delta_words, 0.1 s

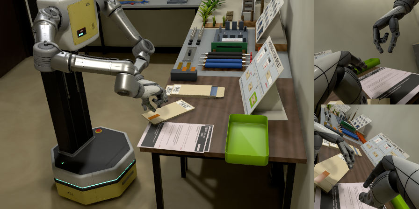R -66 854 1478, 19 97 15, 77 -24 59, 5, tips 16 35 134, 17 66 135, 7 47 80, -11 44 71. L -83 914 1608, 24 77 -59, -72 55 42, 104, tips 8 18 129, 25 -112 135, 7 -114 134, -11 -114 130. Base. Camera 1000, -4 49 87, 100 7 0

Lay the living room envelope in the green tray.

R right 0 open 1t500500500i500501500m500500500r500500499 L left 23 up 4 away 20 tipnear 1 cw 1 tipright 9 close 4t501493504i500510501m500511501r500510501 B500500500
